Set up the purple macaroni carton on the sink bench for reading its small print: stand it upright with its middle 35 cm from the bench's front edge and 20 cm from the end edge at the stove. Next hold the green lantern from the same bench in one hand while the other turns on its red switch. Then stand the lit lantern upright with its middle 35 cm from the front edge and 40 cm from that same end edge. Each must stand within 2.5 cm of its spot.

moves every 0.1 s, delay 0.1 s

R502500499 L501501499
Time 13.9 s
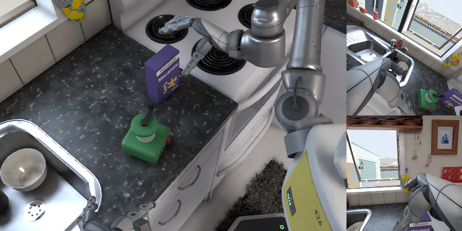C555 R497659411425566495458458580104t509490633i525612635m507613635r489613631e592641465 L470669314517556581597478495104t509510633i525388635m507387635r489387631e508705217

R501501500
R501504501500499497500
R500508501500498494500 L502500499
R500513503500497490500 L502500499
R499517505500496487500
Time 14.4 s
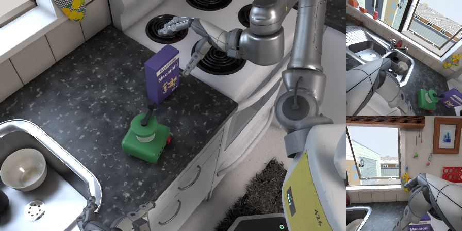C555 R497661411428569494455460580104t509490633i525612635m507613635r489613631e593642465 L470669314517556581597478495104t509510633i525388635m507387635r489387631e508705217

R500520506499494484500e506504501
R500522507497492483500e508506501
R500522508495491483500e512506500
R501521510493489484500e515507499
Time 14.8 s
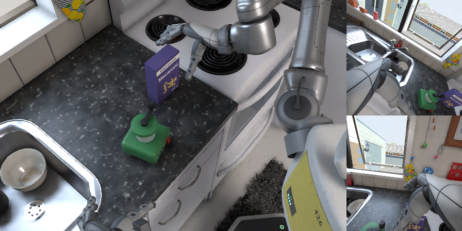C555 R497670414446583487441473576104t509490633i525612635m507613635r489613631e597643465 L470669314517556581597478495104t509510633i525388635m507387635r489387631e508704217

R500519512491488487500e516510500
R499515516489488491500e517512500
R497512520487489494500e517514501
R496509525486491499500
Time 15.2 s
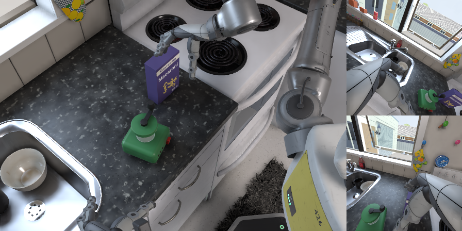C555 R497678418468589469425496566104t509490633i525612635m506613635r489613631e605647465 L470669314517556581597478495104t509510633i525388635m507387635r489387631e508705217

R495508531487494503500
R495508536488496506500
R495509539490498508500
R497511542492501509500
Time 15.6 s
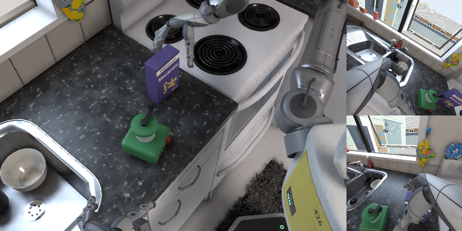C555 R494681431471581448418507557104t509490633i525612635m506613635r489613631e614654464 L470669314517556581597478495104t509510633i525388635m507387635r489387631e508705217

R498513541493503509500e514514498
R500514538495505508500e512510497
R502513533497505506500e509509498
R503511526498504505500e506509499
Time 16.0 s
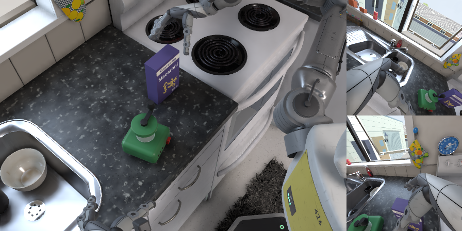C555 R492686448460570441419503559104t509490633i525612635m506613635r489613631e620661464 L470669314517556581597478495104t509510633i525388635m507387635r489387631e508705217

R502508518499503504500
R502505508
hold
hold
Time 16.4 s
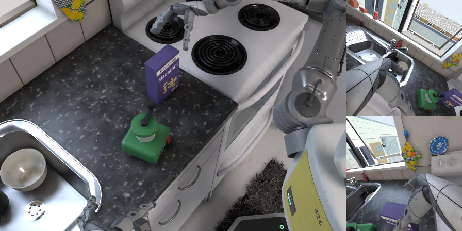C555 R493689457454567441421500562104t509490633i525612635m506613635r489613631e622665464 L470669314517556581597478495104t509510633i525388635m507387635r489387631e508705217

R501500499
hold
R500507497500501500500t500502501i500497501m500497500r500497500
R497523492t501506501i500494501m500494500r500494500
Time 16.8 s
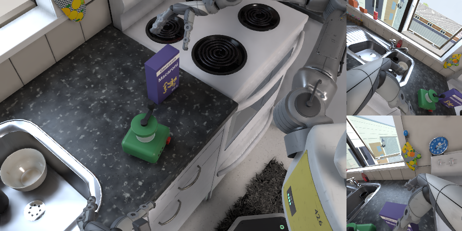C555 R492689457454567441421500562104t509490633i525612635m506613635r489613631e622665464 L470669314517556581597478495104t509510633i525388635m507387635r489387631e508705217

R495535489t501509500i500491500m500491500r500491500
R494538488500501500500t502510500i500491499m500490500r500490500
R494535489t502510500i500491499m500490500r500490500
R496527491t502509500i500491500m500489500r500490500
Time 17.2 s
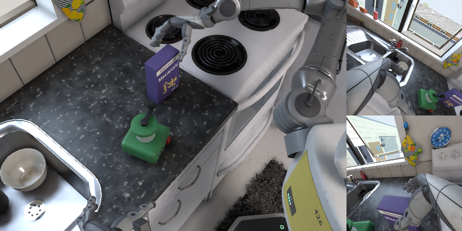C555 R490702453453567442422500563086t510500634i525602635m506603635r489603631e620666465 L470669314517556581597478495104t509510633i525388635m507387635r489387631e508705217

R498518494t501505500i500494500m500495500r500495500
R500508497t501504500i500496500m500496500r500496500
R501502498t500505500i500496500
Rt500500501i500499500m500499500r500499500
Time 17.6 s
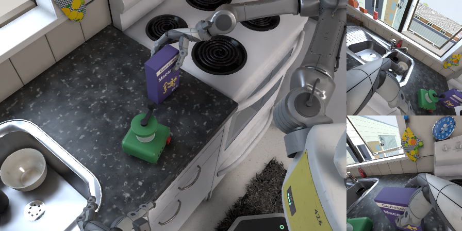C555 R488710451453567442422500563069t512508634i525593635m506594635r489594631e618666466 L470669314517556581597478495104t509510633i525388635m507387635r489387631e508705217

Rt500500501m500499500r500499500
Rt500499500
Rt500501499
hold
R502500499
hold
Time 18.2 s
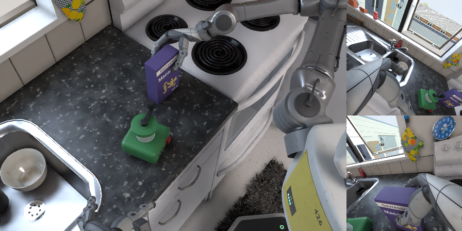C555 R488710451453567442422500563065t512510634i525592635m506592635r489592631e618665466 L470669314517556581597478495104t509510633i525388635m507387635r489387631e508705217

hold
Rt500502500i500498500m500499500r500499500
Rt501505500i500495500m500495500r500495500
Rt501505500i500494500
Rt501505500i500495500m500495500r500495500
Rt501504500i500495500m500495500r500495500
